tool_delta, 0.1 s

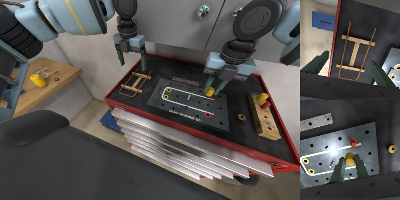R 226 261 264, 1 100 0, 92 0 -38, 24. L -79 255 419, 0 100 0, 92 0 -38, 100. Base. Camera 342, 0 77 63, 100 0 0

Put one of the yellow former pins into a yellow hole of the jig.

R499448502500500500477 L500500500
